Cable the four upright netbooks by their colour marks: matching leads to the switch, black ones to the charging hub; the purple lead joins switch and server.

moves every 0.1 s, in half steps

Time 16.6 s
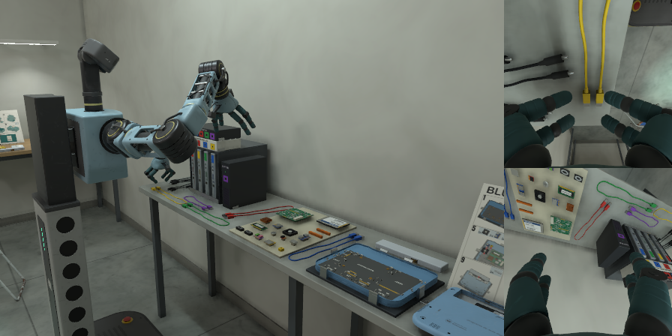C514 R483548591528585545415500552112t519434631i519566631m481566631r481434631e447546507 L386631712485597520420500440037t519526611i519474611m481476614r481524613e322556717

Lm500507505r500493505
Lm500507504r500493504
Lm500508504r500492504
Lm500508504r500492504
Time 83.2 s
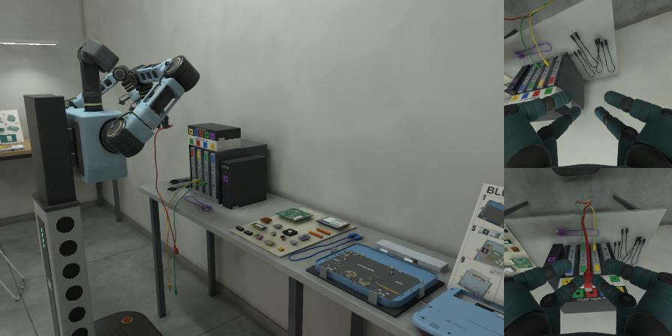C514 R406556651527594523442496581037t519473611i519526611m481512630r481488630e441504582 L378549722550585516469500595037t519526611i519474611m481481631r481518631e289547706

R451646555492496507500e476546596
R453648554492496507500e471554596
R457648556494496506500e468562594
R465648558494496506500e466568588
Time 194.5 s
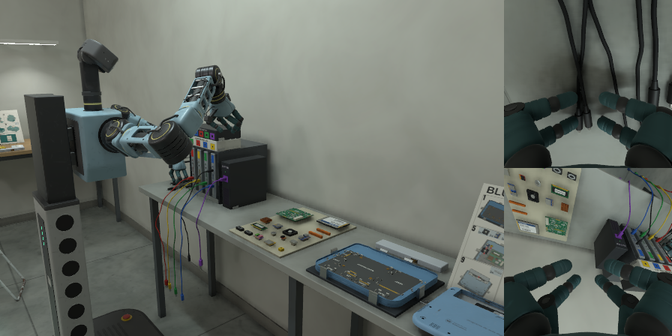C514 R480552595528585545415499553036t519474611i519526611m481518631r481481631e443548510 L405643739500600500553500415024t519520609i519480609m481480609r481520609e338553721

L486508515
L487504517
L489500513
hold
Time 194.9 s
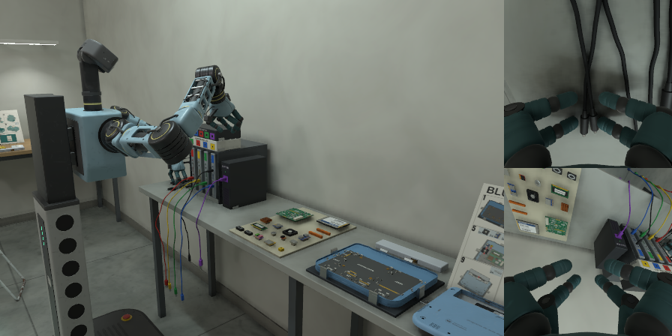C514 R480552595528585545415499553036t519474611i519526611m481518631r481481631e443548510 L403644741500600500553500415024t519520609i519480609m481480609r481520609e337554721

L497498502
L499500498502502499500
L500504496
L500510496
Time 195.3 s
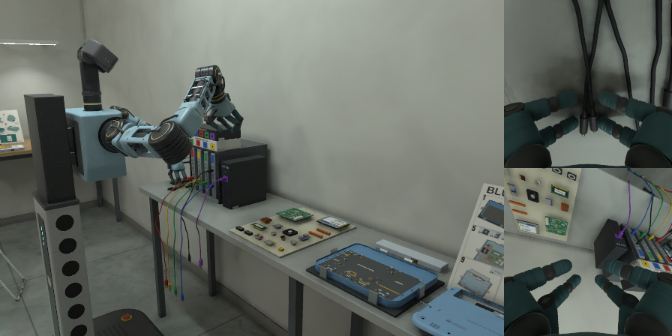C514 R480552595528585545415499553036t519474611i519526611m481518631r481481631e443548510 L403644742500600501552500415024t519520609i519480609m481480609r481520609e337554721

hold
hold
hold
Lt500495500i500505500m500505500r500495500
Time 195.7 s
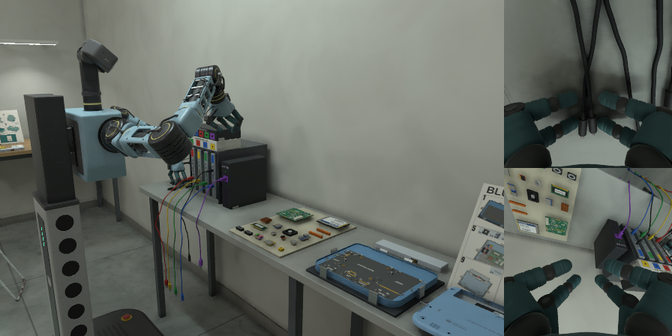C514 R480552595528585545415499553036t519474611i519526611m481518631r481481631e443548510 L403644741500600501552501415023t519520609i519480609m481480609r481520609e337554721

hold
Lt500495500i500505500m500499500r500501500
Lt500495500i500505500r500502500
Lt500495500i500505500m500499500
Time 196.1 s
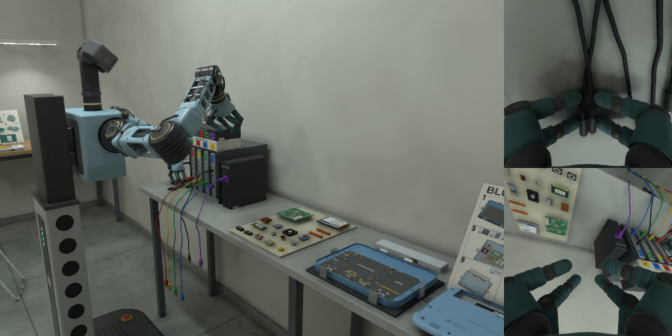C514 R480552595528585545415499553036t519474611i519526611m481518631r481481631e443548510 L403645741500600501552501415011t519513609i519486609m481481609r481518608e338554721

Lt500495500i500505500
Lt500495500i500505500
Lt500495500i500505500
Lt500495500i500505500
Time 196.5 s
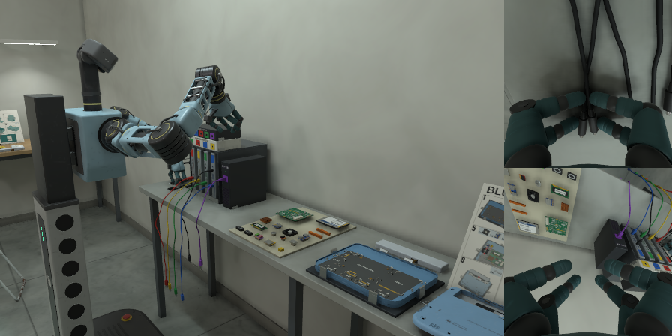C514 R480552595528585545415499553036t519474611i519526611m481518631r481481631e443548510 L403644741500600501552501415003t519508609i519490610m481481609r481520609e337554721

Lt500498499i500504498m500504499r500497499
Lt500496496i500508494m500510495r500491495
Lt500493493i500513490m500514492r500486492
Lt500492494i500513490m500513492r500486492
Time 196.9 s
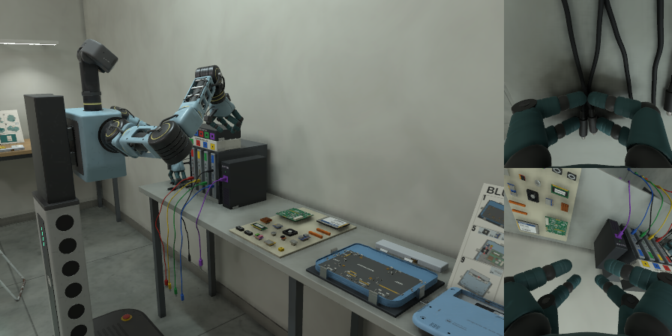C514 R480552595528585545415499553036t519474611i519526611m481518631r481481631e443548510 L403645741500600501552501415000t519507609i519491609m481483608r481517608e337554721

Lr500488493
hold
hold
Lt500494495i500510492m500511493r500490494
Lt500501498i500502497m500506497r500495498
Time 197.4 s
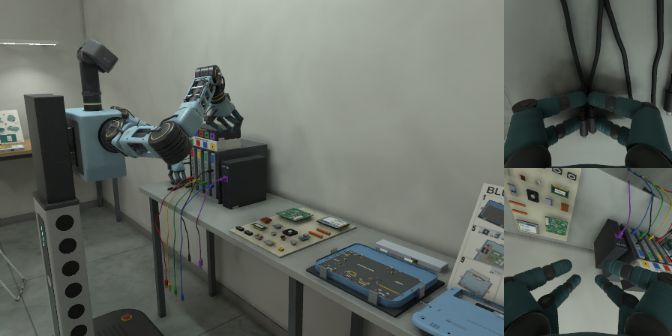C514 R480552595528585545415499553036t519474611i519526611m481518631r481481631e443548510 L403645741500600501552501415000t519507609i519491609m481483608r481516607e338554721

Lt500510500i500493500m500499500r500501501
Lt500512501i500489501m500497501r500503502
Lt500511501i500488501m500497501r500503501
Li500491501
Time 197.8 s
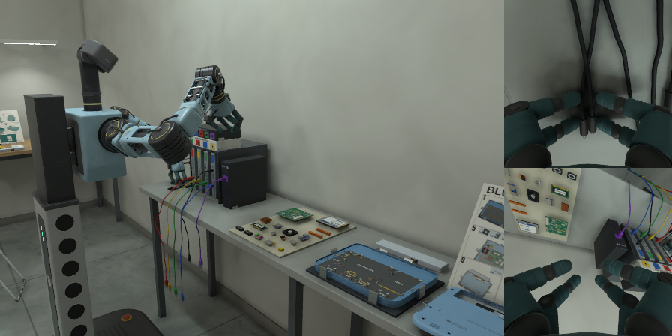C514 R480552595528585545415499553036t519474611i519526611m481518631r481481631e443548510 L403645741500600501552501415020t519518609i519483609m481481609r481519609e338554721

Lr500502501
Lr500502501
hold
Lt500499499i500502499m500502499r500498499
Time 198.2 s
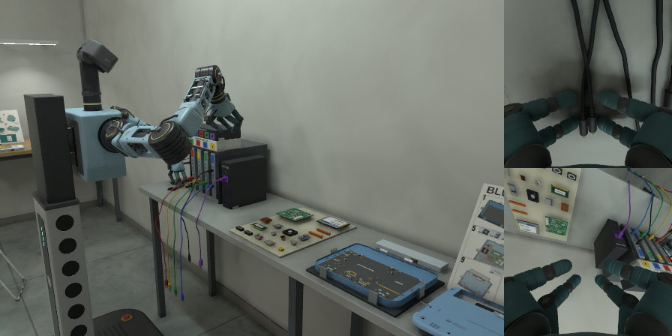C514 R480552595528585545415499553036t519474611i519526611m481518631r481481631e443548510 L403644741500600501552501415026t519521609i519478609m481481609r481519609e337554721

Lt500497498i500506497m500505497r500495497
Lt500494497i500509495m500509495r500491495
Li500508496
Lt500502502i500497503m500497502r500503502
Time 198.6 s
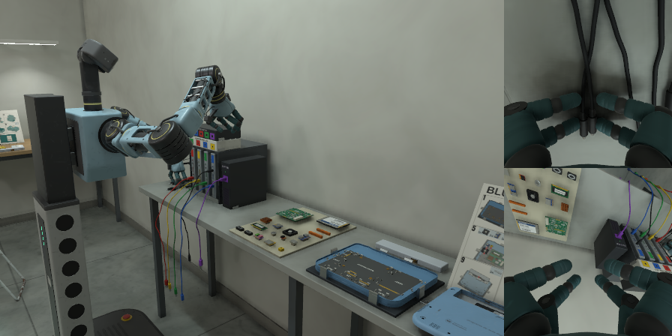C514 R480552595528585545415499553036t519474611i519526611m481518631r481481631e443548510 L403645741500600501552501415014t519516607i519486605m481483607r481517607e338554721

L497498499
L498486501m500496502r500504502
L498472501498498501500m500497502r500503502
L500458500m500499501r500501501
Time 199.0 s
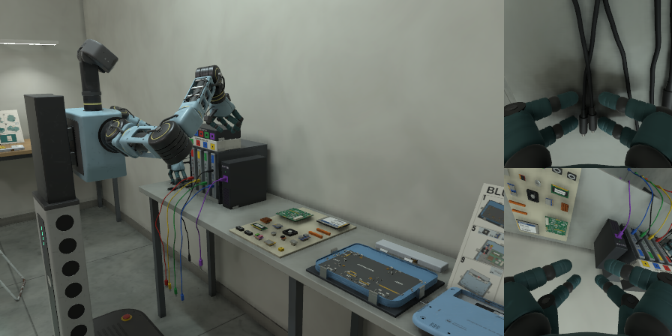C514 R480552595528585545415499553036t519474611i519526611m481518631r481481631e443548510 L403643741500600501552500415023t519520609i519481609m481479609r481521609e337554721

L499456498m500501500r500499500
L499466498499500498500
hold
hold
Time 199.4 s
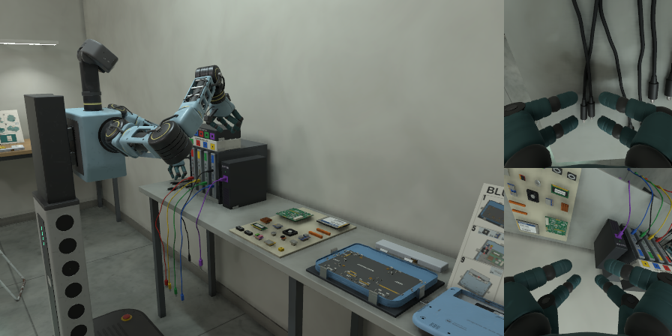C514 R480552595528585545415499553036t519474611i519526611m481518631r481481631e443548510 L403638741500600500553500415023t519520609i519481609m481480610r481520609e335551722

hold
hold
L489510516500502500500
L480520528501504502500
L480530528
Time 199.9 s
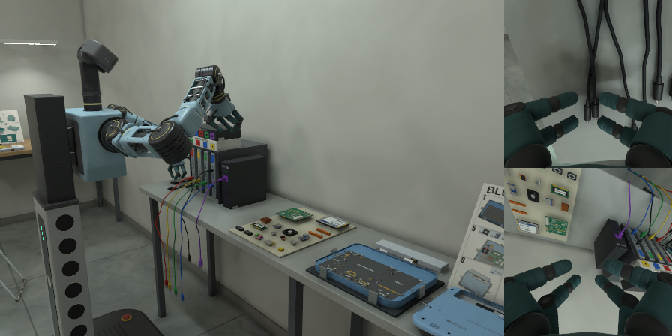C514 R480552595528585545415499553036t519474611i519526611m481518631r481481631e443548510 L402638743500600500552500415023t519520609i519481609m481480610r481520609e335552722

L486534515
L497526499
L504516488
L508508481
